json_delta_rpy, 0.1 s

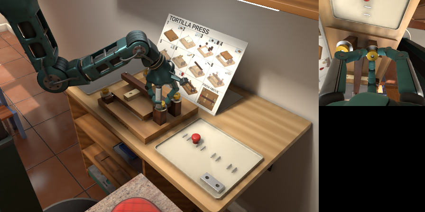R 402 -227 126, 0 0 -100, -91 41 0, 29, tips 0 -22 150, 21 12 152, -19 11 150. Base. Camera -172 -780 723, 57 55 -61, 69 -72 -1

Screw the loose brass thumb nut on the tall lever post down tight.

{"arm": {"position": {"x": 0.3, "y": -2.0, "z": 9.3}, "rotation": {"roll": 0.0, "pitch": 0.0, "yaw": -0.2}, "grip": 0.24, "thumb": {"thumb_x": 0.0, "thumb_y": -3.9, "thumb_z": 1.1}, "index": {"index_x": 1.7, "index_y": 0.3, "index_z": 0.0}, "middle": {"middle_x": -2.5, "middle_y": 1.3, "middle_z": 1.0}}}
